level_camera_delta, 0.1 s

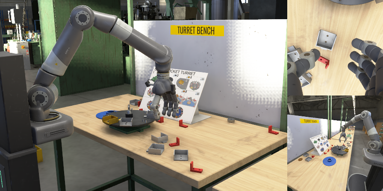R 81 465 1568, -1 100 2, 65 -1 76, 66, tips 0 -46 176, 30 43 178, 0 44 178, -30 43 178. Base. Camera 1450, -1 23 97, 100 3 0

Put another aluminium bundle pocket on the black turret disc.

R509504463499518500499t500500500i500500500m500499500r500501500 B500500500
